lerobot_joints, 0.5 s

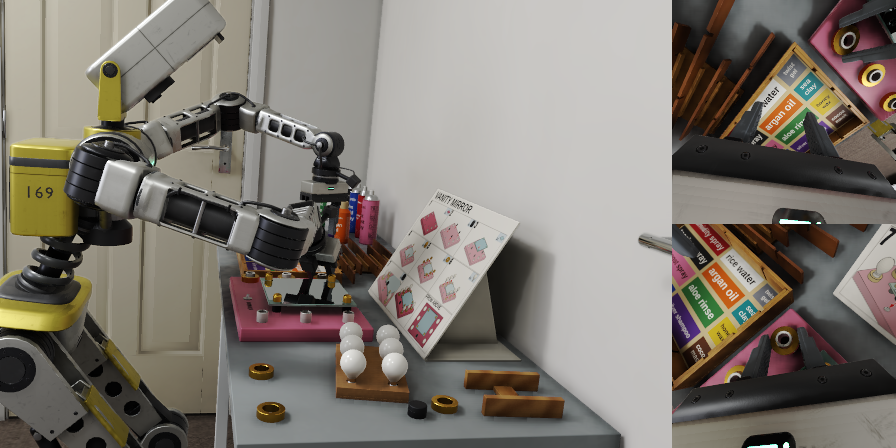R joints 75 19 -88 96 -120 48 23, 482 96 46, 34 59 -73, 87 -50 0, 38. L joints 117 39 -122 87 -68 78 -22, 499 229 122, 0 0 -100, -88 -47 0, 58. Torso joints 311. Base. Camera 205 -1303 430, 21 96 -18, 98 -19 8
{"right_j1.pos": 75.0, "right_j2.pos": 19.5, "right_j3.pos": -88.0, "right_j4.pos": 96.5, "right_j5.pos": -119.8, "right_j6.pos": 48.0, "right_j7.pos": 23.0, "right_grip.pos": 34, "left_j1.pos": 117.1, "left_j2.pos": 38.7, "left_j3.pos": -122.3, "left_j4.pos": 87.0, "left_j5.pos": -67.9, "left_j6.pos": 77.8, "left_j7.pos": -22.1, "left_grip.pos": 53, "t1.pos": 310.6, "forward.pos": 0.0, "left.pos": 0.0, "turn_left.pos": 0.0}

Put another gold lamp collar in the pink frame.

{"right_j1.pos": 74.9, "right_j2.pos": 19.5, "right_j3.pos": -87.9, "right_j4.pos": 96.5, "right_j5.pos": -120.0, "right_j6.pos": 48.0, "right_j7.pos": 23.0, "right_grip.pos": 48, "left_j1.pos": 117.1, "left_j2.pos": 38.8, "left_j3.pos": -122.3, "left_j4.pos": 87.0, "left_j5.pos": -67.9, "left_j6.pos": 77.8, "left_j7.pos": -22.1, "left_grip.pos": 53, "t1.pos": 310.6, "forward.pos": 0.2, "left.pos": 0.0, "turn_left.pos": 0.0}
